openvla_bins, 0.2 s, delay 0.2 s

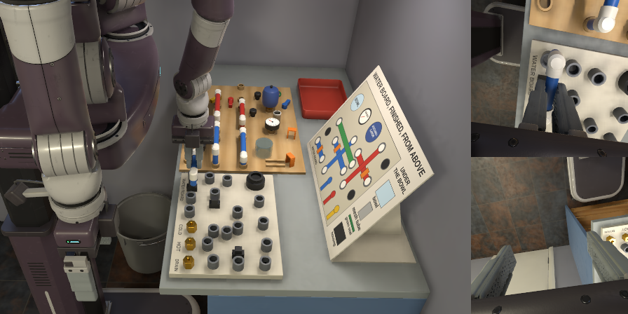R -214 162 709, -4 77 63, -2 -63 77, 94. L -100 11 1135, -4 76 64, 100 3 3, 14. Base. Camera 828, 4 -77 -63

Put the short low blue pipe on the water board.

128 128 128 128 128 128 255 128 129 127 128 128 128 0 128 128 128
